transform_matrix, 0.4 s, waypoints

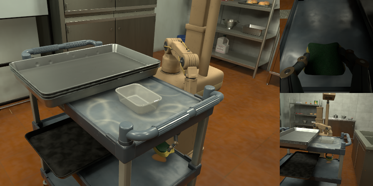R 375 264 604, 74 1 -67, 2 -100 0, 59, tips 0 -41 122, 10 30 123, -10 35 123. Camera 1107 862 1343, -61 -65 -45, -74 67 5
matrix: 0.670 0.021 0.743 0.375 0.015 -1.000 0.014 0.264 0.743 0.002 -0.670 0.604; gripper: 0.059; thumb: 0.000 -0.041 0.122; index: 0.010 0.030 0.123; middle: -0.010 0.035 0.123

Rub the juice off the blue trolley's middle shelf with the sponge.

matrix: 0.673 0.022 0.739 0.392 0.013 -1.000 0.018 0.262 0.740 -0.002 -0.673 0.566; gripper: 0.045; thumb: 0.000 -0.035 0.122; index: 0.010 0.028 0.123; middle: -0.010 0.029 0.123
